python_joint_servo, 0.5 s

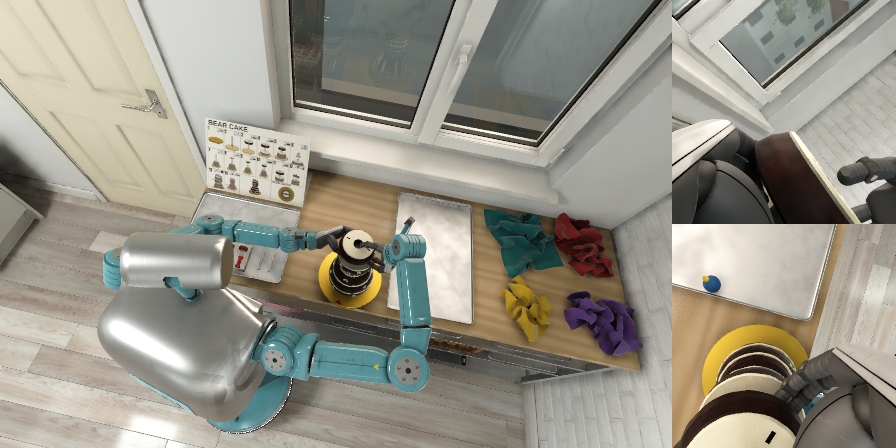R joints 142 76 -113 105 118 -93 136, 446 -330 298, 20 79 -58, -15 -56 -82, 53, tips 15 13 124, 23 81 126, 6 81 125. L joints 66 -5 -74 85 -3 -15 148, 456 -291 271, -25 -97 9, -97 25 0, 38, tips 14 -11 124, 15 -83 125, 6 -44 72. Torso joints 258. Base. Camera -27 -366 1263, 47 15 -87, 42 -91 7
right.servo_j([2.485, 1.320, -1.971, 1.827, 2.053, -1.629, 2.368])
right.gripper.move(0.053)
right.move_thumb(0.015, 0.013, 0.124)
right.move_index(0.023, 0.081, 0.126)
right.move_middle(0.006, 0.081, 0.125)
left.servo_j([1.147, -0.080, -1.290, 1.475, -0.052, -0.266, 2.575])
left.gripper.move(0.038)
left.move_thumb(0.014, -0.011, 0.124)
left.move_index(0.015, -0.083, 0.125)
left.move_middle(0.006, -0.044, 0.072)
torso.move(0.258)
base.move(0.000, 0.000, 0.000)

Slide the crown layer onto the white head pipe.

right.servo_j([2.486, 1.309, -1.968, 1.831, 2.045, -1.634, 2.380])
right.move_middle(0.006, 0.082, 0.125)
left.servo_j([1.302, 0.014, -1.392, 1.558, 0.082, -0.334, 2.573])
left.gripper.move(0.037)
left.move_thumb(0.015, -0.011, 0.124)
left.move_index(0.015, -0.082, 0.125)
left.move_middle(0.006, -0.044, 0.071)
